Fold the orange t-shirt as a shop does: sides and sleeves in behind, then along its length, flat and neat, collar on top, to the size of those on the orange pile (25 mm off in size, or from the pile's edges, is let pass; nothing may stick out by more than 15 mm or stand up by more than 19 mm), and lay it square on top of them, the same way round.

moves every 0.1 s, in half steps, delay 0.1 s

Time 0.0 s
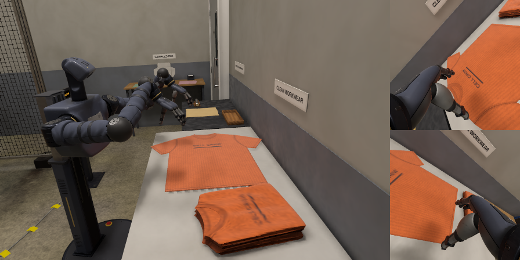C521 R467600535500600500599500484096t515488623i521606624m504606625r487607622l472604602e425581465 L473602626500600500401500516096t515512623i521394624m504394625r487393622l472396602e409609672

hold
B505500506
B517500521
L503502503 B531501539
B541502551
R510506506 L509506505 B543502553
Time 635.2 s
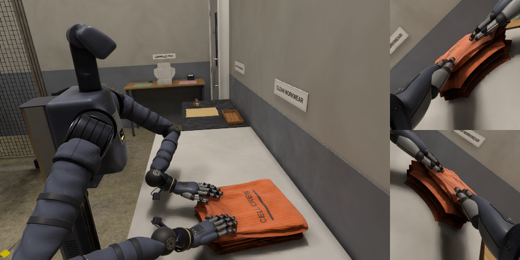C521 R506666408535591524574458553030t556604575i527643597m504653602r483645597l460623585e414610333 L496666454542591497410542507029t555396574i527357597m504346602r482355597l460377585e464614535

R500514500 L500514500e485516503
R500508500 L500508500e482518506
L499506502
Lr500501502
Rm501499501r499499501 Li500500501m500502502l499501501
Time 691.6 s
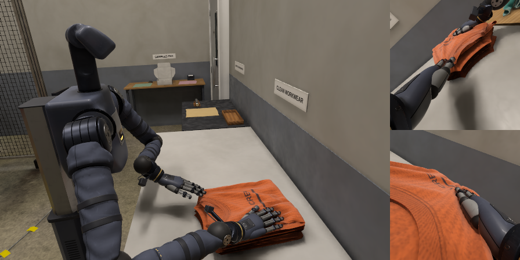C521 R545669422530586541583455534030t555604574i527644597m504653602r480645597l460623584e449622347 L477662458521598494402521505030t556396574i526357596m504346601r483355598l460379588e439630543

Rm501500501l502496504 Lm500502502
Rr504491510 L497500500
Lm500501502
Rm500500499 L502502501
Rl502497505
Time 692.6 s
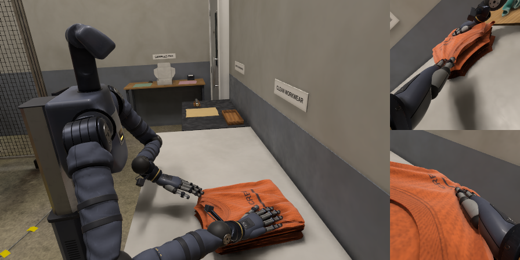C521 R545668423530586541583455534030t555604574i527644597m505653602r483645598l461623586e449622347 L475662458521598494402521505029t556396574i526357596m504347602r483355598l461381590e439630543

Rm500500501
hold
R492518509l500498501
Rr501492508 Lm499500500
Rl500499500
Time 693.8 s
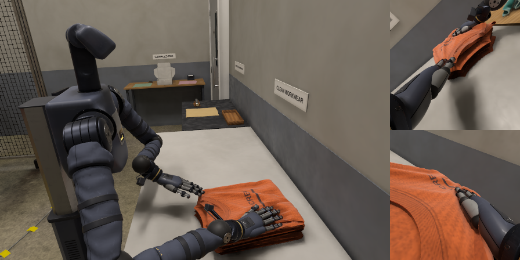C521 R545668423530586541583455534030t555604574i527644597m504654601r482644598l460623585e449622347 L475661458521598494402521505029t556396574i526357596m504347602r483355598l461379588e439630543

R496476505r502493507 L516472503
R500464503r502495505l500499500 L522468505
R502452501r501499502l500497505 L523468507e523484504
R501444498r500504496 L525470505500500503500
R501440498r499506494l500498503 L526466506500500506500
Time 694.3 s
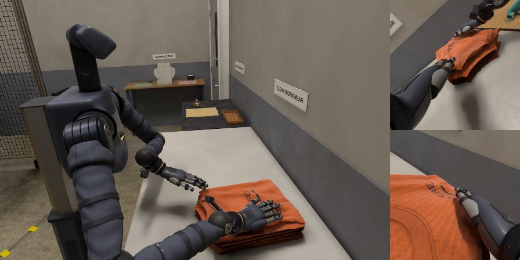C521 R545660424526587541584458535030t555604574i527644597m504654602r484638605l460625581e451619344 L480653459520598494402521505029t556396574i526357596m505347602r483355598l461379588e443627543

R500438497r499506494l500499501 L532462509500500506500
R494436492497500503500r499504496 L538458511500500506500
R484434484494500508500 L541454511499500507500
R474434475490500512500r500501499 L541454511498498509500e534474500
R463438469486500517500r500500499 L542454512498494509500e534474497
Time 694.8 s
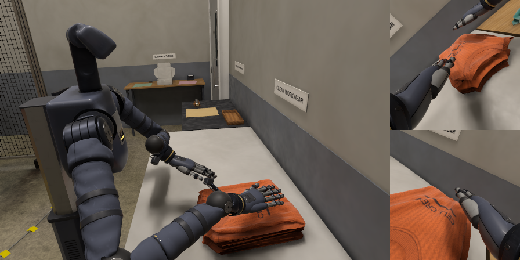C521 R543643421524589538585462536030t555604574i527644597m504654602r482645598l460623585e453611338 L489642462514599494401515505029t556396574i526357596m505347602r483355598l461379588e450623543

R455444460480500520500 L542456512498492509500e529476493
R448452453479500522500 L542458512496492507500
R445460451478498523500 L538462511496492507500
R446470452479498524500 L533466510498492506500
R452480457482500521500 L529472509496492505500
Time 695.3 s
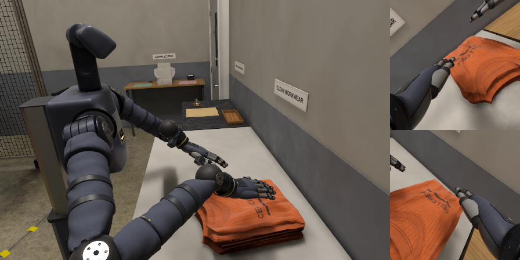C521 R530628409507597522590485541030t555604574i527644597m504654602r482645597l460623585e453590327 L500631465506599491400506498029t556396574i526357596m505347602r483355598l461379588e458616542

R460486466484500516500 L520480507496494505500
R479494482492500509500 L510488503
hold
R500500500499500502500
hold
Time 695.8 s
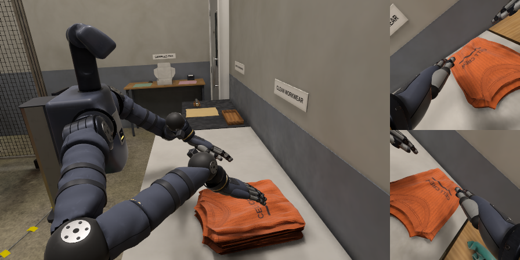C521 R521625402495599511591500541030t555604574i527644597m504654602r482645597l460623585e451578323 L505626466504599489400503494029t556396574i526357596m505347602r483355598l461379588e461614541

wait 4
L498500499
hold
R500500500
hold
hold
R512502508502500494500 L516502500502500494500
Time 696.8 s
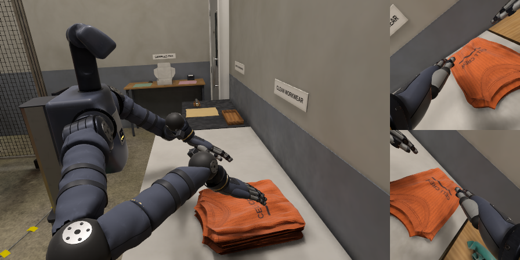C521 R521625402495599511591500541030t555604574i527644597m504654602r482645597l460623585e451579323 L505626466504599489400503494029t556396574i526357596m505347602r483355598l461379588e461614540

R530506517503498484500e507546514 L537504500504502485500
R545512525504498477500e512560520 L555510500507504480500
R554518530505498473500 L565516500508504475500
R558524531505498470500 L568524500509504474500
R557530532505498470500 L570530501508504472500e499496507
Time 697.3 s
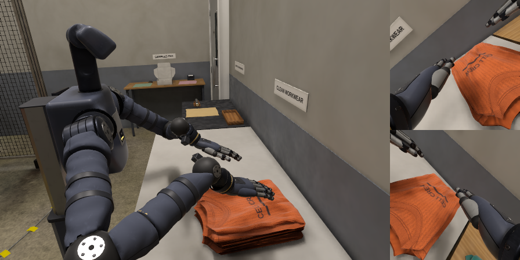C521 R531628407510599514589485542030t555604574i527644597m504654602r482645597l460623585e454590327 L516628466518598494402518497029t556396574i526357596m505347602r483355598l461379588e462613541

R552540531503498471500 L567538499506504474500e496500505
R551546527505498473500 L561544499508504475500e494508498
R542552522504498477500 L552552500505504478500e491514495
R534556518503500481500 L543554499504504483500e490516494
R524556515502500486500 L530556499503502487500e488516492
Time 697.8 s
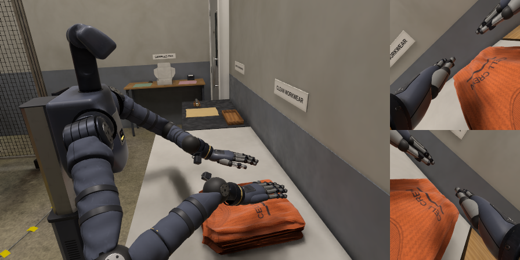C521 R546639415534592518581461543030t555604574i527644597m504654602r482645597l460623585e455608337 L535639466539592501408539503029t556396574i526357596m505347602r483355598l461379588e461614541

R514558509501500490500 L518556500502500491500
R507556504 L508556499
R502556501501500498500 L503558500
R500552500 L500554500498502499500
R499548502 L499548502
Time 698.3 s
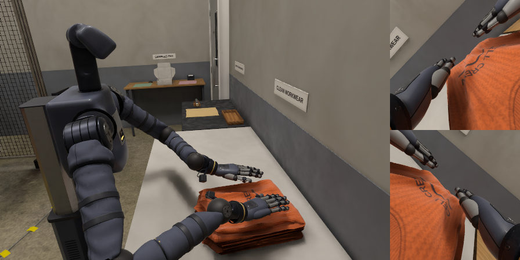C521 R550654417541589519578455543030t555604574i527644597m504654602r482645597l460623585e452618344 L540654466545589502411545504029t556396574i526357596m505347602r483355598l461379588e457619538

R499544502 L499544502e492510494
R500538500e489520517 L500538500
R498530499e489518517 L500530500
R498522499e492514512 L500522500
R500514500 L500514500
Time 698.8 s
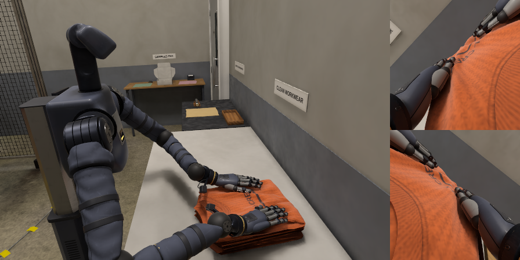C521 R550665417541589519578455543030t555604574i527644597m504654602r482645597l460623585e449623348 L540665466546589501411546505029t556396574i526357596m505347602r483355598l461379588e455622536

R500510500 L499508502
hold
R501502496 L499500504
R502500491 L499500504
R502500488t501500501 L498500506
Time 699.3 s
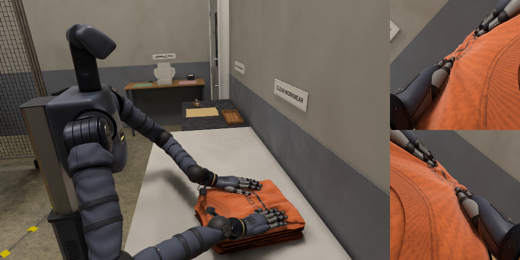C521 R550668417541589519578455543030t555604574i527644597m504654602r482645597l460623585e448624349 L540668466546589501411546505029t556396574i526357596m505347602r483355598l461379588e454623536

R503500487 L499500507
R503500487 L498500509
R503500487t501500500 L498500509
R503500487t499500500 L498500509
R503500487 L499500507
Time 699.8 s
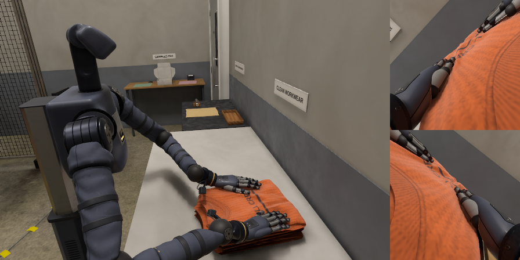C521 R551668413541589519578455543030t556604575i527644597m504654602r482645597l460623585e449622347 L539668468546589501411546505029t556396574i526357596m505347602r483355598l461379588e454623538

R502500488t499500500 L499500507
R501500493t501500500 Lt499500500
Rt498501500
Rt499501500
Rt499500500
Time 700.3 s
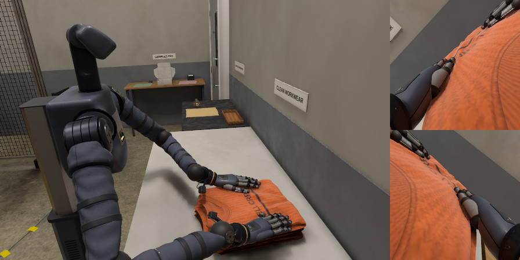C521 R551668411541589519578455543030t556604574i527644597m504654602r482645597l460623585e449621345 L539668470546589501411546505029t555396574i526357596m505347602r483355598l461379588e453623539

hold
R500498500t501500500 L500498500
R500494500t499501500 L500494500
R500488500 L500488500t501500501
R499482502t501500500 L500482500
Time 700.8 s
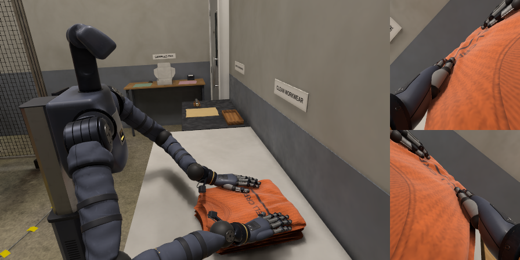C521 R551667411541589519578455543030t556604574i527644597m504654602r482645597l460623585e449620345 L539667470546589501411546505029t555396574i526357596m505347602r483355598l461379588e453623539

R499472502t498501500 L499474502
R500464500t499500500 L499466502
R501458498t498501500 L500458500e514482509
R500456500 L500456500
R499454502t501500500 L502454501
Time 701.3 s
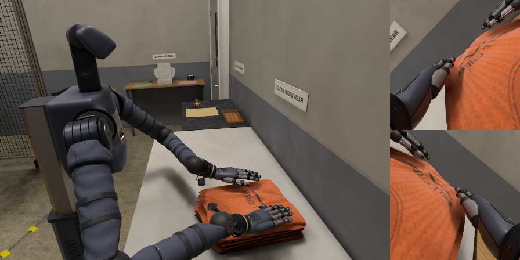C521 R551658411541589519578455543030t555604574i527644597m504654602r482645597l460623585e450617342 L539658470546589501411546505029t556396575i526357596m505347602r483355598l461379588e455620541

R499448502t501499500 L502448501
R497444497499500502500t499500500 L496442502500500503500
R491444492500500506500t497501500 L487444502498500506500e514478514
R483444486499500510500t494502500 L481444507495500509500e513476519
R477442481498500514500t498501500 L471444512494500516500e508476522
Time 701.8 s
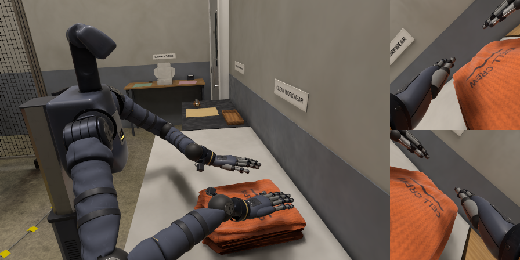C521 R550644410538590519580457543030t554604574i527644597m504654602r482645597l460623585e452610337 L537643470543590500410543504029t556396575i526357596m505347602r483355598l461379588e458615544

R471446475499500520500t502499500 L461446515493500520500e505476522
R465452470499500526500 L455452517491500523500e502478525
R460458466500500528500 L449460517489500525500e499482526
R459464465500498528500 L448468519488498527500e495484525
R462474468498498527500 L452474517489500525500
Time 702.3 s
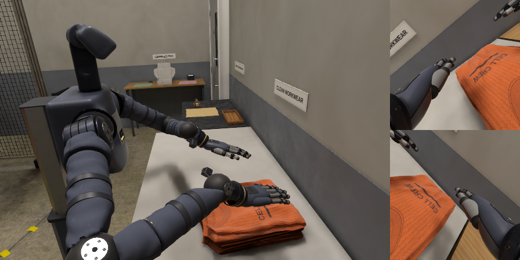C521 R540631402518597518587476543030t555604574i527644597m504654602r482645597l460623585e453590327 L524630474524597492403524501029t556396575i526357596m505347602r483355598l461379588e459609551

R466480472498500524500 L459482515492500522500
R477488483500500516500 L473490511494500516500
R491496492499500507500 L488496505
hold
hold
